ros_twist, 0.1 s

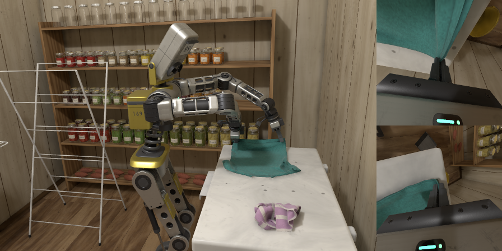R 397 191 905, 5 57 -82, 7 82 57, 2. L 640 181 915, 37 -3 -93, 8 100 1, 2. Base. Camera 388 -1528 1535, -14 94 -30, 99 13 -4

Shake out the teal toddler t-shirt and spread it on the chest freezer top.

right_twist: {linear: {x: -0.004, y: 0.044, z: -0.066}, angular: {x: 0.00, y: 0.00, z: 0.00}}
right_gripper: {position: 0.000}
left_twist: {linear: {x: 0.000, y: 0.042, z: -0.108}, angular: {x: -0.08, y: 0.05, z: 0.00}}
left_gripper: {position: 0.001}
cmd_vel: {linear: {x: 0.000, y: 0.000}, angular: {z: 0.00}}
